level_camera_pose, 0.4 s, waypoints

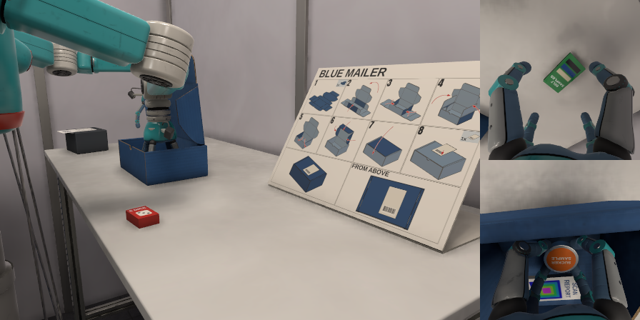R -205 226 952, 0 100 1, -95 0 32, 43, tips 0 -26 123, 29 0 122, 0 30 123, -27 0 123. L -317 157 1396, 1 100 0, -51 1 86, 111, tips 0 62 123, 62 0 123, 0 -62 123, -62 0 123. Base. Camera 244, 0 21 98, 100 2 0
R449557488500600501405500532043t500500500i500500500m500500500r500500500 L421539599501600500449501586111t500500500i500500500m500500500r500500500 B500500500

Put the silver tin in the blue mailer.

R449558488500600501405500532047t500497500i502500500m500502500r498500500 L421546600501600501449500586112
